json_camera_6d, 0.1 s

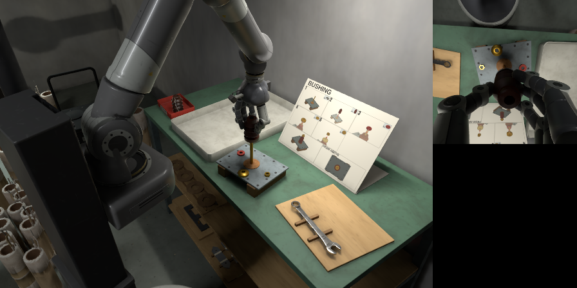R 129 -71 1203, 3 79 62, -53 -51 68, 44, tips 0 -30 175, 30 22 176, 0 38 178, -30 22 176. Base. Camera 885, -6 -81 -58
{"arm": {"position": [0.129, -0.071, 1.203], "rotation": [-0.847, 0.349, -0.401, -0.531, -0.509, 0.678], "gripper": 0.044, "thumb": [0.000, -0.030, 0.175], "index": [0.030, 0.022, 0.176], "middle": [0.000, 0.038, 0.178], "ring": [-0.030, 0.022, 0.176]}, "base": [0.000, 0.000, 0.000]}

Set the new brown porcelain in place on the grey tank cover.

{"arm": {"position": [0.129, -0.068, 1.205], "rotation": [-0.847, 0.350, -0.401, -0.531, -0.510, 0.677], "gripper": 0.029, "thumb": [0.000, -0.005, 0.166], "index": [0.030, 0.014, 0.173], "middle": [0.000, 0.013, 0.172], "ring": [-0.030, 0.013, 0.173]}, "base": [0.000, 0.000, 0.000]}
